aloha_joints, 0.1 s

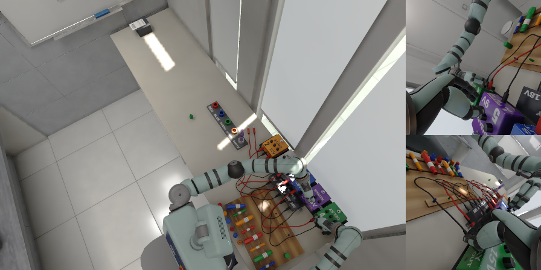R joints 84 47 -37 52 143 -121 -35, 634 -217 100, 0 0 -100, -17 99 0, 4, tips 17 34 104, 14 50 105, 4 50 105. L joints 99 18 -36 45 120 -87 -44, 657 -84 180, 27 -26 -93, 25 95 -20, 18, tips 12 -24 105, 17 -55 105, 4 -54 105. Torso joints 142. Base. Camera 166 -113 1509, 15 40 -90, 86 -50 -8
[1.731, 0.321, -0.627, 0.783, 2.087, -1.520, -0.771, 0.23, 0.012, -0.024, 0.105, 0.017, -0.055, 0.105, 0.004, -0.054, 0.105, 1.474, 0.812, -0.652, 0.904, 2.498, -2.104, -0.608, 0.05, 0.017, 0.034, 0.104, 0.014, 0.050, 0.105, 0.004, 0.050, 0.105, 0.142, 0.000, 0.000, 0.000]

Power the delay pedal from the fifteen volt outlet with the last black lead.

[1.735, 0.317, -0.626, 0.770, 2.089, -1.522, -0.777, 0.23, 0.012, -0.024, 0.105, 0.017, -0.055, 0.105, 0.004, -0.054, 0.105, 1.479, 0.804, -0.651, 0.878, 2.486, -2.103, -0.621, 0.00, 0.015, 0.059, 0.091, 0.017, 0.030, 0.097, 0.004, 0.039, 0.100, 0.142, 0.000, 0.000, 0.000]
